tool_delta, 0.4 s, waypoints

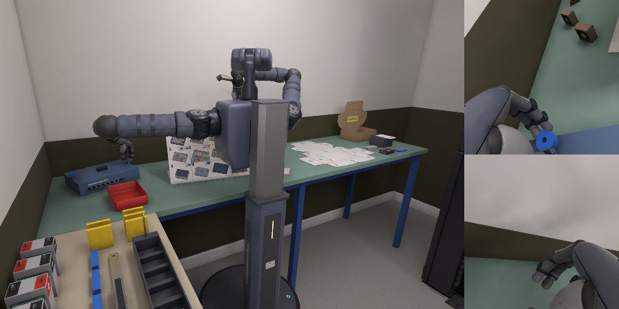R 22 218 1579, 0 100 0, 8 0 100, 30, tips 15 24 124, 24 69 125, 6 69 125, -10 40 66, -21 39 60. L -549 463 1331, 0 100 0, -37 0 -93, 17, tips 15 -31 124, 24 -63 125, 6 -63 126, -10 -42 56, -22 -41 51. Base. Camera 547, 0 31 95, 100 -1 0

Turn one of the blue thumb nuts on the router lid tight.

R500500500t499500500r500500499l500500500 L501499499500500600485t501482494i498510497m500511495r499498499l500499500 B500500500
